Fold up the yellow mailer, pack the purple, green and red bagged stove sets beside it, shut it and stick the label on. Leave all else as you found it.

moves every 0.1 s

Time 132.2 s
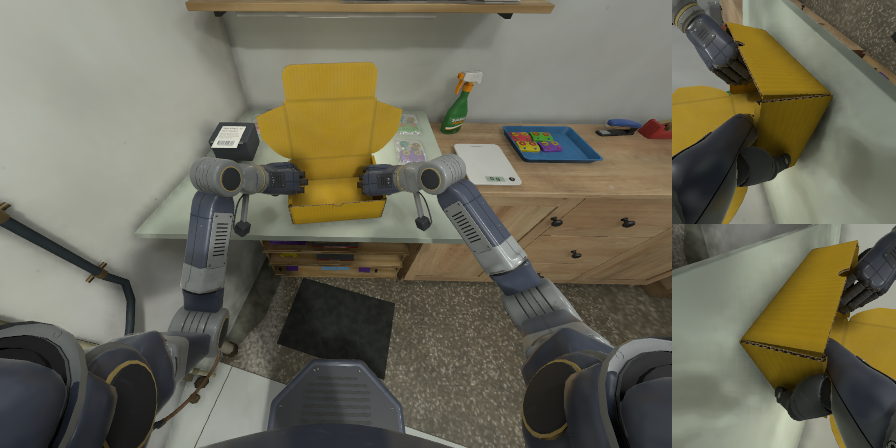C553 R528623368511570571401514502005t515544622i520564624m505564624r488563622l472564609e591611278 L464618362480570568402488484010t516444621i522419625m504420625r488422622l473415610e434627272

L505505500t500499500l500505500
L506505500m500502500l499501499
R503504501 L507506499m500501500r500501500l499502500
L507507499t500497499i500502500m500501500r500503500l500504500
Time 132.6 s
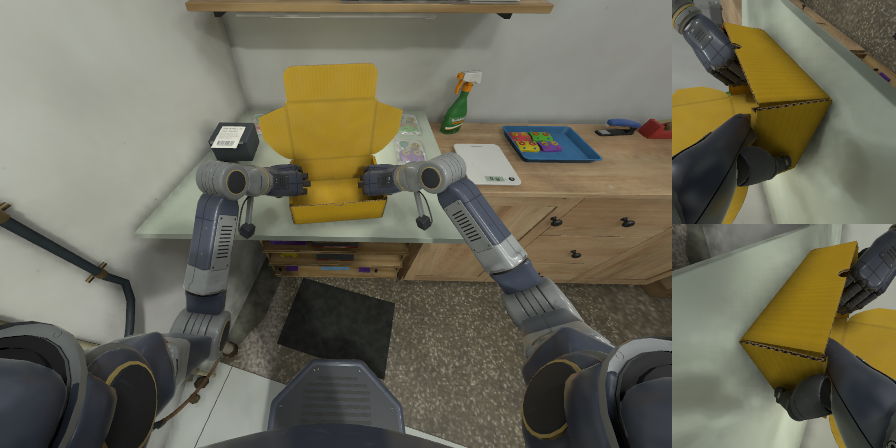C553 R529623368511571570401514502005t515544622i520563624m505564624r488563622l472564609e591611279 L466619363480570569402488483011t515447623i522420625m504422625r488423621l472419610e434628271

L507507499t501495498i500503500m500503500r500505500l500507500
L505506499t502493497i500505500m500505500r500506500l500507500
Lt503491497i500506500m500506500r500506500l500508500
Lt504490496i500507500m500506500r500506500l501508499
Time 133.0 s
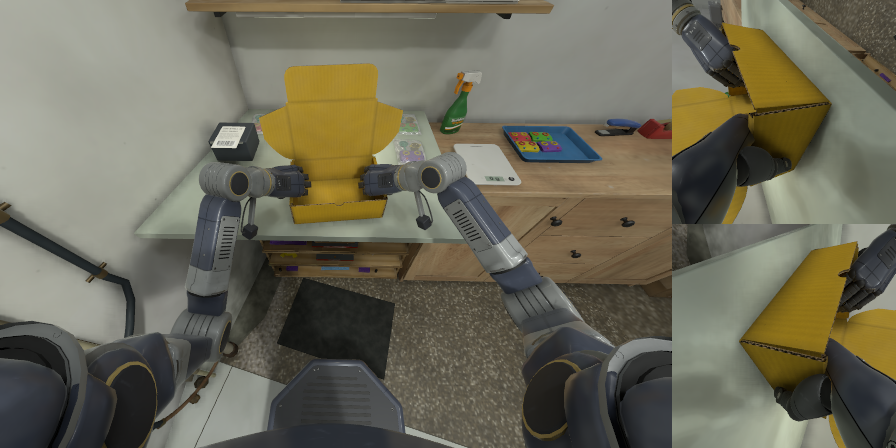C553 R529623368512571570401514502005t515544622i520563624m505563624r488563622l472564609e591611279 L467620363480570568402488483008t514449623i522426625m504427625r487429622l472429610e435628271

Lt504489495i500506500m500506500r500506500l501508499
L503504500t505487495i500506500m500506500r500506499l501506500
Lt505485493i500506499m500506499r500506499l500504500
Lt506483493r500506499l500504500
Lt506482492i500505499m500505499
